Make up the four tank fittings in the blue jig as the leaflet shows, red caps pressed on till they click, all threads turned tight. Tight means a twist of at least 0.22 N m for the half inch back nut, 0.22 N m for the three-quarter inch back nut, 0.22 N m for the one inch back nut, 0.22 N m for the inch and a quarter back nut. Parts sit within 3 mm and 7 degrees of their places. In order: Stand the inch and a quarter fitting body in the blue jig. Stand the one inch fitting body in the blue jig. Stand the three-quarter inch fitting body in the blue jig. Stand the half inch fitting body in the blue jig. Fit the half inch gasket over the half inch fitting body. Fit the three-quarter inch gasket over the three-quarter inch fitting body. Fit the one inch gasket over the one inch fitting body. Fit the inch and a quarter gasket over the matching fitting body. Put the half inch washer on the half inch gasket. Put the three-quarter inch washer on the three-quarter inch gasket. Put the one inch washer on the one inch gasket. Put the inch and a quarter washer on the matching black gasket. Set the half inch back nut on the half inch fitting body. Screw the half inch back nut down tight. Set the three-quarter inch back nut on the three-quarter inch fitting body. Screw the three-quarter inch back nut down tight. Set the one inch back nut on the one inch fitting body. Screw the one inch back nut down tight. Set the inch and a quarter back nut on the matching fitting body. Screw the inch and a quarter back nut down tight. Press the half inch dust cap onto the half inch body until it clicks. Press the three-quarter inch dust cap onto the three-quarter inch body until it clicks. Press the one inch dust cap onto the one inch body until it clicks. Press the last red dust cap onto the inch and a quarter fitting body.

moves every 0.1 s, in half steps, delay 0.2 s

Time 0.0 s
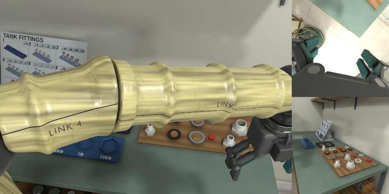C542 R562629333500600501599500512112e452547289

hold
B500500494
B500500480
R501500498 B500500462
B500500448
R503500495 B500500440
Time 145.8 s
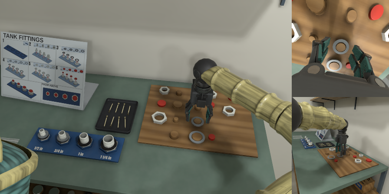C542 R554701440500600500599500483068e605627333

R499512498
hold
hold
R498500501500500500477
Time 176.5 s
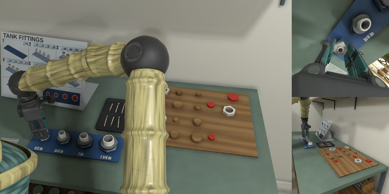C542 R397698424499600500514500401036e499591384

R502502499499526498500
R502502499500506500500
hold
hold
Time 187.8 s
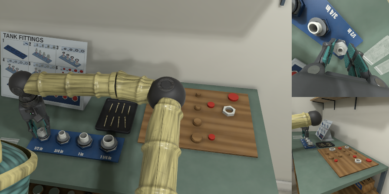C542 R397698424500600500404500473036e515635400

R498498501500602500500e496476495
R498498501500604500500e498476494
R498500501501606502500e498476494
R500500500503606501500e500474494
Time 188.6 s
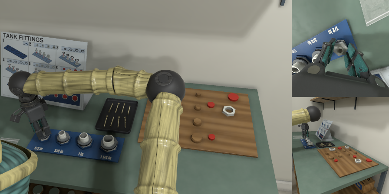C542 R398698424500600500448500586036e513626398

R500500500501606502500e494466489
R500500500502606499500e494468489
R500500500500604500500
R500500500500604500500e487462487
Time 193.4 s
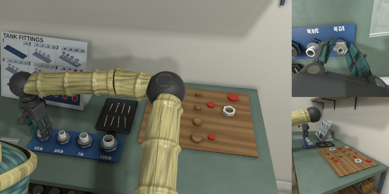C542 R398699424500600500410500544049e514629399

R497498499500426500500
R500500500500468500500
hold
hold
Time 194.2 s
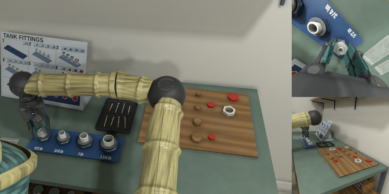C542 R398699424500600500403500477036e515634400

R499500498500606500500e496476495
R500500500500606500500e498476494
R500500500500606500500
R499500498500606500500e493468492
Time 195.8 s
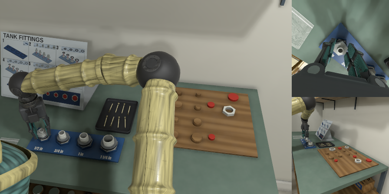C542 R398699424500600500598500521036e508607392

R500504500499610498500e471452476
R500504500499610498500e467450473
R500504500501612497500e465450472
R502504499501614497500
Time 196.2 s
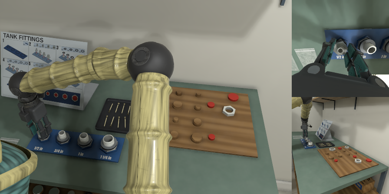C542 R397699424500600499582500443036e503597387

R502504499500616500500e456446464
R502504499499616498500e451448462
R502504499499602498500e452456466
R502504499501558497500
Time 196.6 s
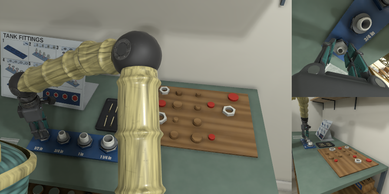C542 R397698424499600500511500401036e495586380

hold
R504504499499502498500
hold
R500500500500500500500
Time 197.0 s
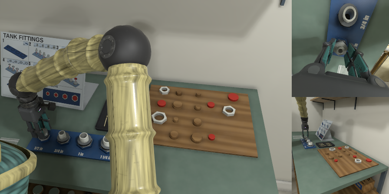C542 R397698424499600500474500403036e488579375

hold
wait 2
R500500500500498500512
hold
hold
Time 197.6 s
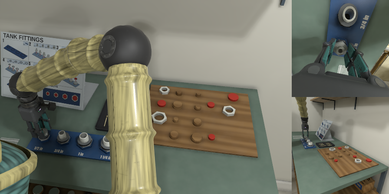C542 R397698424499600500474500403036e488579375

hold
R499500498499492498500
R501502497499454498500e519520517
R502504499500412500500e539542533
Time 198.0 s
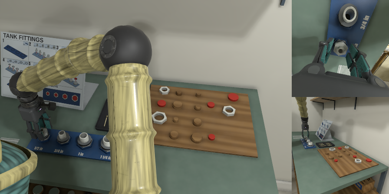C542 R397698425499600500475500403049e489579375

R503502501500392500500e547552539
R503500501500390500500e544554536
R497500499500390500500e541552532
R497500499500388500500e536552532
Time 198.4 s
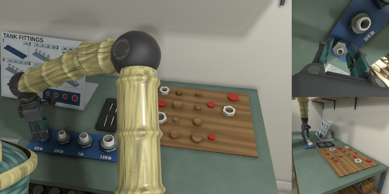C542 R398699424500600500529500404049e495587381

R500500500500388500500e533552529
R500500500500390500500e530550526
R500500500500390500500e525548523
R500498500500392500500e522546520
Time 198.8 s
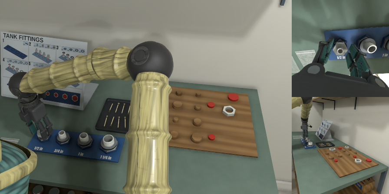C542 R398699424500600500590500457049e503598388

R500500500500394500500
R500500500500394500500e517544518
R500500500500394500500
R500502500500394500500e513540514
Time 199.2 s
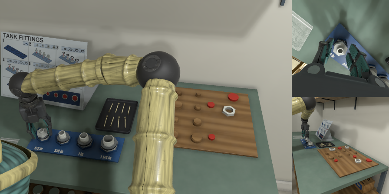C542 R398699424500600500593500536049e508608392

R497500499500394500500e512542515
R499500498500394500500e511540513
R500500500500394500500e508538512
R500500500502394499500e508534510
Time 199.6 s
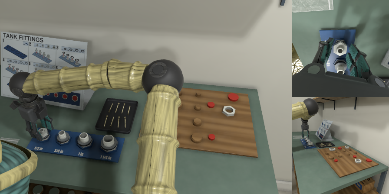C542 R398699424500600500539500592049e511617395

R500500500502396499500e505530509
R500500500500394500500e505532509
R500500500500414500483
R500500500500456500500
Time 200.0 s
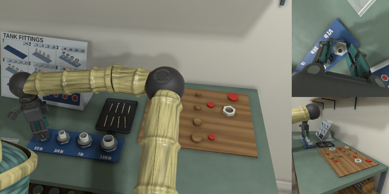C542 R398699424500600500462500592049e513624398

hold
hold
hold
hold
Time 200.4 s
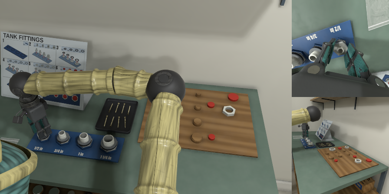C542 R398699424500600500429500570036e514627398

hold
hold
R499498498
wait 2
R499500498500544500500e497494499
R497500499498588501500e494482496
R497500499498604501500e493470492
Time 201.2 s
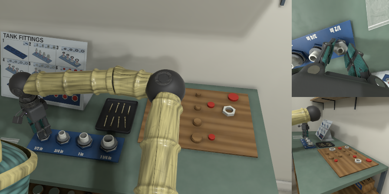C542 R398699424500600500432500573036e514627398

R497498499500606500500e495470491
R497498499500606500500
R497500499500606500500e492464488
R497500499500606500500e492466488
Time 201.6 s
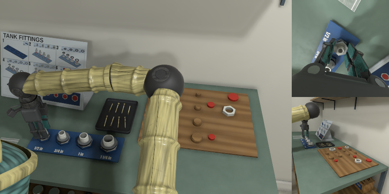C542 R398699424501600500503500600036e512621397

R497500499501606502500e490466489
R497500499501606502500
R497500499500606500500e484458484
R498500501500606500500e484462484
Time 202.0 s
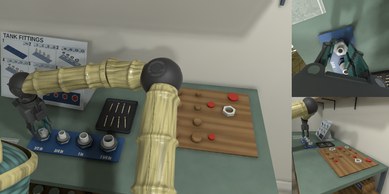C542 R398699424500600500573500568036e510614394

R498500501500606500500e483460482
R500500500500608500500e481456481
R500500500500610500500e478452478
R500500500500612500500e473450476
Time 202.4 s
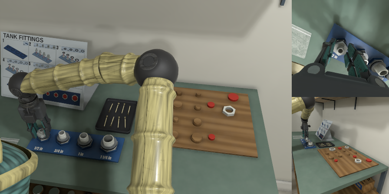C542 R397699424500600500600500495036e506605391

R500502500502612499500e469450472
R500502500502612499500
R499502498499612498500e459446468
R501502497499610498500e457450466
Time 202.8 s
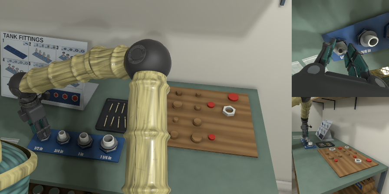C542 R397699424500600500563500422036e501594386

R501502497499610498500e452450464
R501502497499590498500
R501502497499548498500e475478483
hold
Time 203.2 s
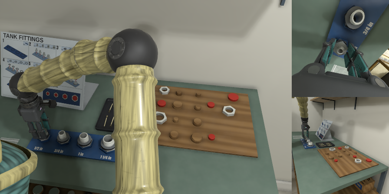C542 R397699424499600500487500401036e492583378

R501502497499500498500
hold
R500500500500500500500
hold
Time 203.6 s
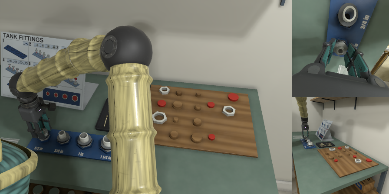C542 R397699424500600500474500403036e489580376

hold
hold
R499500498500500500512
hold
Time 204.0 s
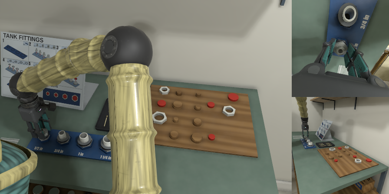C542 R397699424499600500474500404036e489580376

hold
hold
R500500500499484498500
R502500499499442498500e524526521
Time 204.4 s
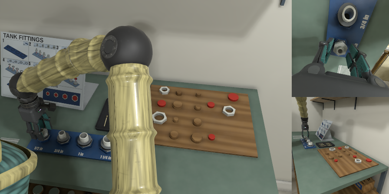C542 R397699424499600500474500404049e489580376

R502502499500406500500e543544534
R502500499500390500500e547552537
R499500498500388500500e541554534
R498498501500390500500e538552531
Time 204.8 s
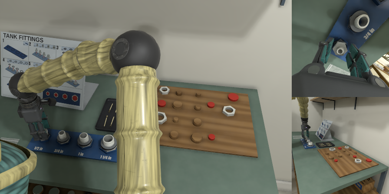C542 R398699424500600500523500403049e494585380

R500500500500390500500e534552531
R500500500500388500500e533550527
R499500498500388500500e527550524
R500500500500392500500e524548521
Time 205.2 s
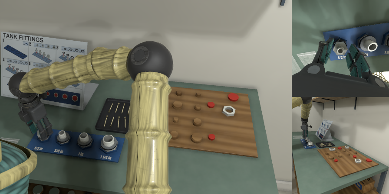C542 R397699424500600500587500452049e502596387

R500500500500394500500e522546520
R500500500500394500500
R500500500500394500500e516540516
R498498501500394500500e516544516
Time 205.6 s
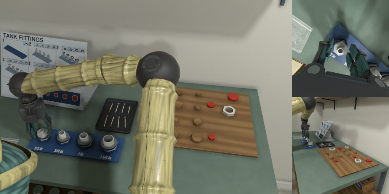C542 R398699424500600500595500531049e508607392

R500500500500394500500e513542514
R500500500500394500500e511538513
R497500499500394500500e508536512
R500500500500394500500e508534510
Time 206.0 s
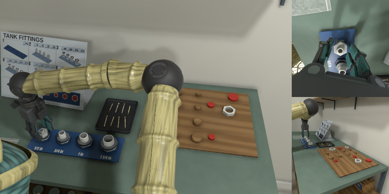C542 R398699424500600500545500590049e511616395

R500500500500394500500e508534510
R500500500500394500500e510534509
R500500500502394499483e505530509
R500500500502422499500
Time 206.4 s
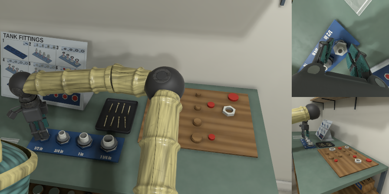C542 R397699424500600499467501594049e513623397

R500500500500464500500
hold
hold
hold
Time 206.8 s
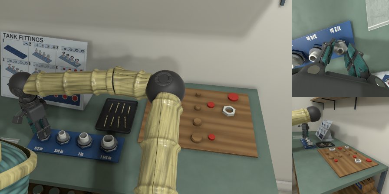C542 R397699424500600500428500570036e514628399

R500502500500542500500e499494498
R500502500500584500500
R500502500500598500500e497474492
R500502500500598500500
R500502500500600500500e493472492
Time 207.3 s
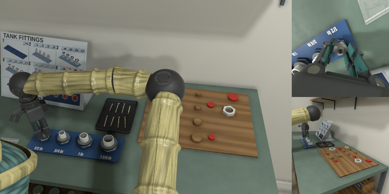C542 R397699424500600500453500588036e513625398

R500502500500600500500
R500502500500598500500e490470491
R500502500500598500500
R500504500499600498500e488466489
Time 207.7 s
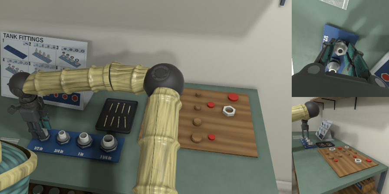C542 R397699424500600500525500597036e512619396

R499504498499600498500
R499504498500598500500e483464487
R499504498500598500500e487466486
R500504500498598501500e484464484
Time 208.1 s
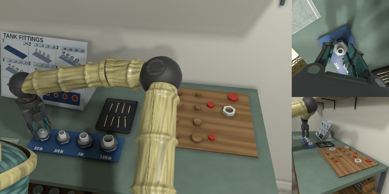C542 R397699424500600500584500554036e509611393

R500504500500598500500e480462484
R499504498499598498500
R499504498499596498500e476460481
R499504498500578500500
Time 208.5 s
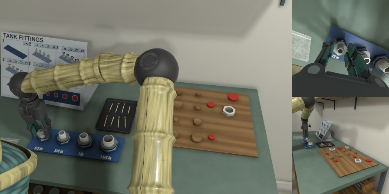C542 R397699424500600500599500484036e506603390

R499504498500558500500
R499504498499548498500e483480489
R499504498499546498500
R499504498500544500500
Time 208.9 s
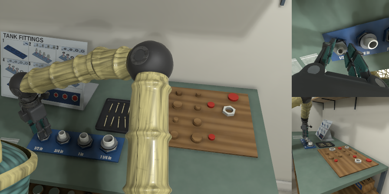C542 R397699424500600500573500432036e502595386

R499504498500546500500e484482491
R499504498499546498500
R499504498499546498500
R499504498500546500500e481480488
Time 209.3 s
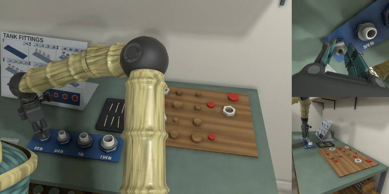C542 R397699424500600500545500411036e498591384

R499504498500544500500
R500500500500498500500
hold
hold
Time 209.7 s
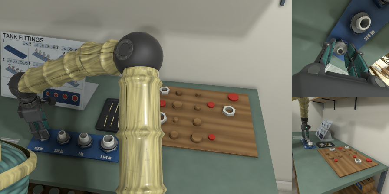C542 R397699424500600500514500401037e495586381

hold
hold
hold
R500502500500510500500
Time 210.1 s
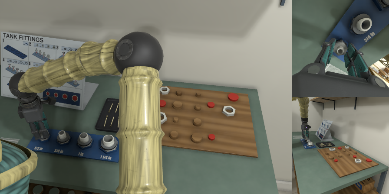C542 R397699424500600500522500402036e495587381

R500504500500518500500e496498499
R500504500500522500500
R500504500500520500500
R500504500500516500500
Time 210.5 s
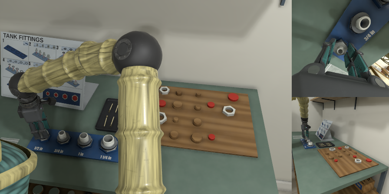C542 R397699424500600500516500401036e495586381

hold
hold
R500504500500502500513
R500502500500500500500
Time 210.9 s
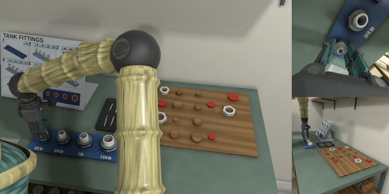C542 R397699424500600500507500400037e494585380

R500490500
R503472501500500500506e511494494
R516454509500496500500e525492492
R534446520500490500500e541490490
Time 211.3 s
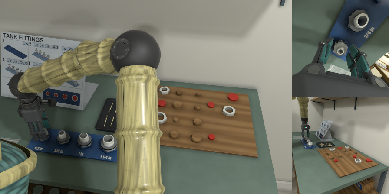C542 R397699424500600500508500400051e494584380

R560460534500482500500e560500496
R581482544500476500500e573514504
R592496551498474501500e579524507
R594500552499474498500e576526506
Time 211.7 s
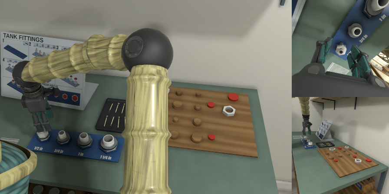C542 R405689428500600501515501401057e503583378

R592500551499472498500e573526504
R591498549500472500500e572526501
R592498551500474500500e569526497
R592498551502474499500e564528497
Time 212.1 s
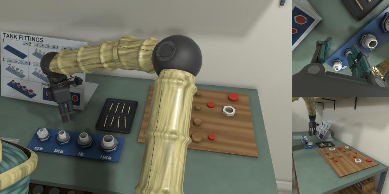C542 R425688439500600500535500406057e520589379

R592498551502474499500e562528496
R592500551499474498500e558528495
R592498551499472498500e553528494
R592498551500472500500e551528493
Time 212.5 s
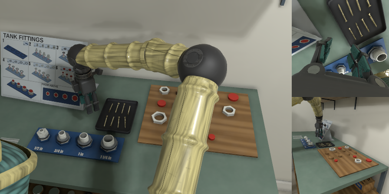C542 R445688450499600500553500415057e535595378

R592498551502474499500e549530494
R592498551502474499500e543528496
R592502551500474500500e539528495
R592504551501476497500e535530496
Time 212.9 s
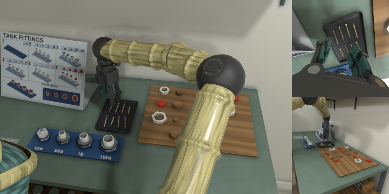C542 R466688461499600500569500428057e546601377

R592508551501480497500e532534500
R592512553500482500500e528532501
R592516553500484500500e522532503
R592522551502486499500e520534504
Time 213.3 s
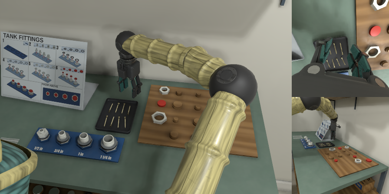C542 R486689472500600500581500442057e554608377

R591526549502490499500e516534505
R589530550501492497500e511538509
R579530545e508536510
R566530537
